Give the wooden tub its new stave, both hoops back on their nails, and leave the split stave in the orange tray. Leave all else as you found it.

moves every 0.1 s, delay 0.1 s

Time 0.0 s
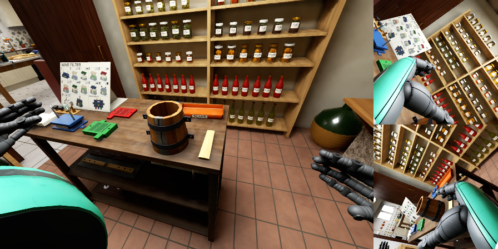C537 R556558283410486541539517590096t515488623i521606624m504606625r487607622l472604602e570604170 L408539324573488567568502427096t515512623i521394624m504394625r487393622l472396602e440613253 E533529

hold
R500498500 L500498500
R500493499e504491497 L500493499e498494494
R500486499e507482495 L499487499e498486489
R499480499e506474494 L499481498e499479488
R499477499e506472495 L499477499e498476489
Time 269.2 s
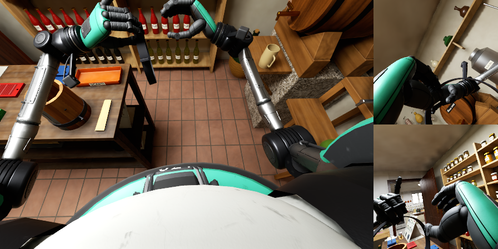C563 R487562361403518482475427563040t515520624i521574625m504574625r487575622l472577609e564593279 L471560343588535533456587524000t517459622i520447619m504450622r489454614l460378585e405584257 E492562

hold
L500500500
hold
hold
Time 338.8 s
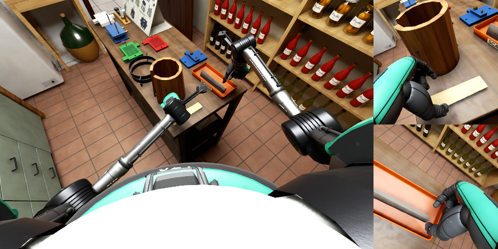C563 R549634380470595493573528563020t515522625i516571625m506544574r490540566l479539559e575585286 L494636339528594520559500419037t515489624i515417625m506457575r490460566l479460559e437601246 E492562

hold
hold
L500500500
L501501500
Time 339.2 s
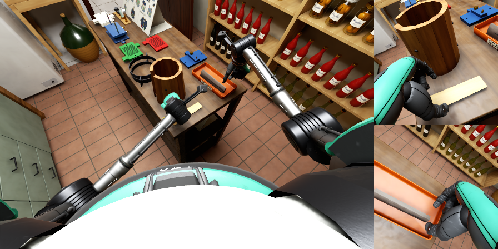C563 R549634380470595493573528563020t515522625i516571625m506544574r490540566l479539559e575585286 L494636339528594520559500419037t515489624i515417625m506457575r490460566l479460559e437601247 E492562

L503510501
L506520503
L509528504
L510530505
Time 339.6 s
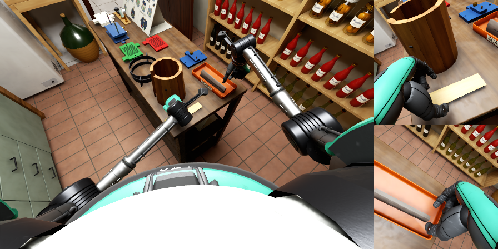C563 R549634380470595493573528563020t515522625i516571625m506544574r490540566l479539559e575585286 L496642340528594520559500419037t515489624i515417625m506457575r490460566l479460559e438601247 E492562

L508526505
L506518504
L503510502
L502506501
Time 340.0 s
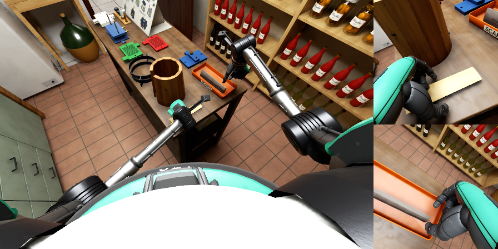C563 R549634380470595493573528563020t515522625i516571625m506544574r490540566l479539559e575585286 L499651341527594520559500419037t515489624i515417625m506457575r490460566l479460559e442601248 E492562

hold
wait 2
Rt500499500i499501500 Lt500494500i500505500
hold
Li500505500
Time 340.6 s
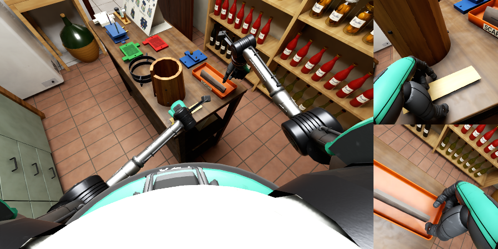C563 R549634380470595493573528563021t515522625i515572625m506544574r490540566l479539559e575585286 L500652342528594520559500419036t515489624i515418625m506457575r490460566l479460559e443601248 E492562

L500501500t500496500i500505500
Lt500497500i500505500
Lt500496500i500505500
Li500505500
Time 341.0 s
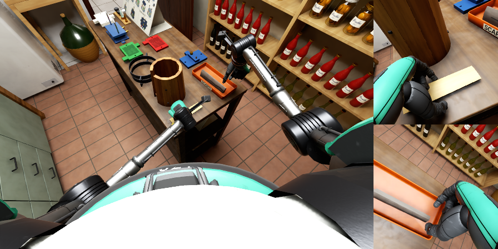C563 R549634380470595493573528563022t515521625i515572625m506544574r490540566l479539559e575585286 L500652342528594520559500419028t515484624i515425625m506457574r490460566l479460559e443601248 E492562

Lt500496500i500505500
Lt500496500i500505500
Lt500495500i500505500
Li500505500
